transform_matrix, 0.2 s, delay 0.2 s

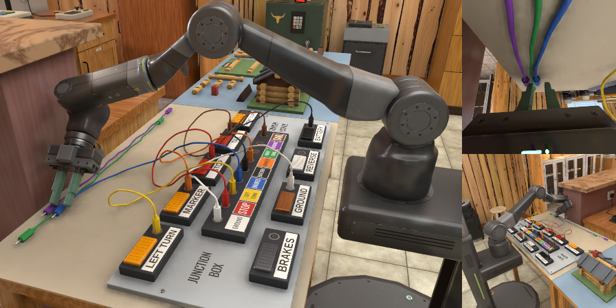R 755 266 27, -9 76 -64, -99 -12 -1, 21. Base. Camera 181 868 532, 26 -85 -46, -95 -30 0
matrix: 0.086 -0.993 -0.085 0.755 -0.636 -0.120 0.762 0.266 -0.767 -0.011 -0.642 0.027; gripper: 0.021
base: 0.000 0.000 0.000

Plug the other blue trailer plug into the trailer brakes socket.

matrix: 0.084 -0.992 -0.096 0.744 -0.636 -0.128 0.761 0.267 -0.767 -0.003 -0.642 0.014
base: 0.000 0.000 0.001
